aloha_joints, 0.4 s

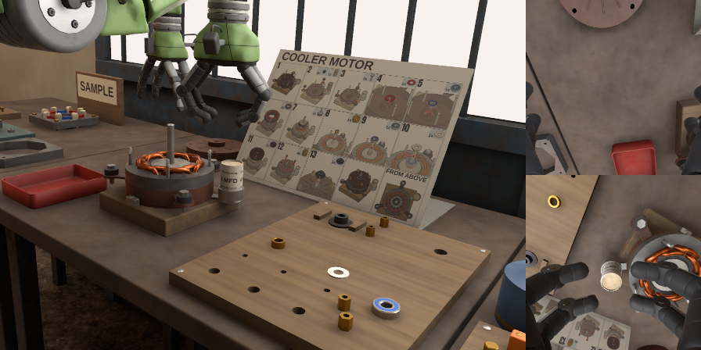R joints -22 -33 84 63 62 -150 -52, 411 -63 152, 0 0 -100, -72 69 1, 37, tips 18 -30 132, 18 24 131, -18 24 131, -18 -23 131. L joints 15 -22 81 47 129 136 -149, 473 300 124, 0 0 -100, 11 -99 0, 126, tips 19 87 139, 18 -86 139, -18 -86 139, -18 86 139. Torso joints 726. Base. Camera 40 -710 307, 54 78 -30, 83 -55 6
[0.256, -0.376, 1.414, 0.823, 2.254, 2.368, -2.601, 1.00, 0.019, 0.087, 0.139, 0.018, -0.086, 0.139, -0.018, -0.086, 0.139, -0.018, 0.086, 0.139, -0.384, -0.578, 1.462, 1.099, 1.087, -2.622, -0.908, 0.30, 0.018, -0.030, 0.132, 0.018, 0.024, 0.131, -0.018, 0.024, 0.131, -0.018, -0.023, 0.131, 0.726, 0.000, 0.000, 0.000]

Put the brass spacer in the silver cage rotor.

[0.256, -0.376, 1.412, 0.824, 2.255, 2.365, -2.599, 1.00, 0.019, 0.087, 0.138, 0.018, -0.086, 0.139, -0.018, -0.086, 0.140, -0.018, 0.086, 0.139, -0.240, -0.563, 1.348, 1.162, 1.009, -2.531, -1.127, 0.20, 0.019, -0.023, 0.130, 0.018, 0.019, 0.129, -0.018, 0.018, 0.129, -0.018, -0.018, 0.129, 0.726, 0.000, 0.000, 0.000]
